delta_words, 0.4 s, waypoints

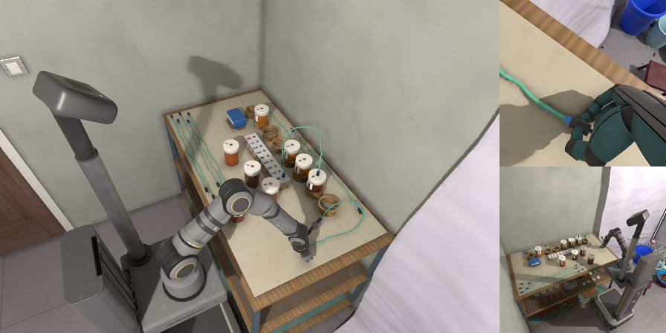R 225 1169 632, -1 76 65, 39 60 -70, 3, tips 16 27 90, 16 47 91, 5 38 52. Base. Camera 1187, 0 73 68, 100 0 0

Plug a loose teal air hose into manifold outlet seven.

R left 54 down 6 near 9 tipaway 3 ccw 9 tipright 2 close 3t502518490i504484489 B500500500
